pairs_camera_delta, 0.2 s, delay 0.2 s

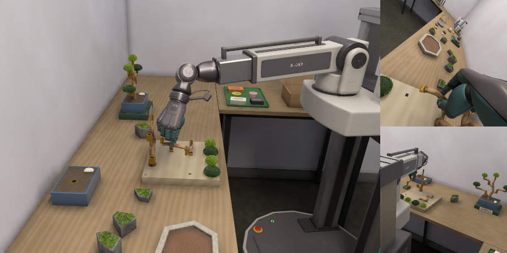R -56 55 1090, -11 86 50, -32 44 -84, 0, tips 15 40 121, 16 61 122, 7 32 71, -8 28 64, -17 31 56. Base. Camera 622, 3 -91 -42

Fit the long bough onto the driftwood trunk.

position x=-24 y=-6 z=-16 rotation rx=+2.2 ry=-32.4 rz=-5.7 grip=+1 thumb thumb_x=+6 thumb_y=+31 thumb_z=-19 index index_x=+6 index_y=-32 index_z=-15 middle middle_x=+0 middle_y=+0 middle_z=+0 ring ring_x=+0 ring_y=+0 ring_z=-1 little little_x=+0 little_y=+1 little_z=+1 | base forward=+0 left=+0 turn_left=+0.0
